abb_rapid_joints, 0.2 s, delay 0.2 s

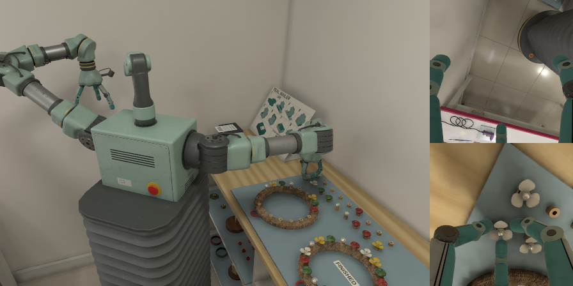R joints 89 56 -108 67 -108 86 -53, 535 -491 860, 0 0 -100, -79 -61 1, 28, tips 0 -23 146, 20 11 146, -19 11 146. L joints 17 123 8 122 -87 115 -97, 264 399 1198, 0 0 -100, 0 -100 0, 142, tips 0 82 147, 71 -41 147, -71 -41 147. Torso joints 371. Base. Camera -695 -488 1657, 83 30 -48, 34 -94 -1
T_ROB_R: MoveAbsJ [88.7,56.3,-108.1,66.8,-108.0,85.7,-53.0], vmax, fine, tool0;
T_ROB_R: g_MoveTo 28.5;
T_ROB_R: Set_thumb [0.0,-22.6,145.9];
T_ROB_R: Set_index [19.7,10.9,146.4];
T_ROB_R: Set_middle [-18.8,10.8,146.1];
T_ROB_L: MoveAbsJ [16.6,123.1,8.3,121.8,-86.9,114.5,-97.2], vmax, fine, tool0;
T_ROB_L: g_MoveTo 142.1;
T_ROB_L: Set_thumb [0.0,82.0,146.6];
T_ROB_L: Set_index [71.1,-41.0,146.5];
T_ROB_L: Set_middle [-71.1,-41.0,146.5];
Set_torso [370.8];
Set_base [0.0,0.0,0.0];

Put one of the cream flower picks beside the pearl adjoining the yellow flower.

T_ROB_R: MoveAbsJ [88.3,56.2,-108.0,66.6,-107.9,85.3,-52.9], vmax, fine, tool0;
T_ROB_R: g_MoveTo 21.8;
T_ROB_R: Set_thumb [0.0,-19.6,146.0];
T_ROB_R: Set_index [15.7,8.9,146.4];
T_ROB_R: Set_middle [-15.8,8.8,146.1];
Set_base [-0.1,-0.1,0.0];
